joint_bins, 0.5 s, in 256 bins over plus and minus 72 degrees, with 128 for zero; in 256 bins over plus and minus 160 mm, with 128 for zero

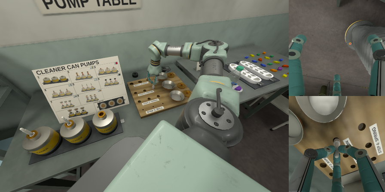R joints 91 82 -102 91 -119 95 71, 399 -559 64, 0 0 -100, 0 100 0, 8, tips 0 -13 146, 11 6 146, -9 5 146. L joints 95 84 -80 134 -123 125 -63, 301 382 188, 0 0 -100, 33 -95 0, 142, tips 0 82 147, 71 -41 147, -71 -41 147. Torso joints 448. Base. Head -50 48. Camera 75 -62 569, 43 -51 -74, -77 -64 0

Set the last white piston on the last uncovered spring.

134 120 136 154 121 146 153 0 128 128 128 128 128 128 128 128 128 128 128 128 128 128 128 128 255 128 128 128 128 128 128 128 128 128 128 128 128 128 128 128
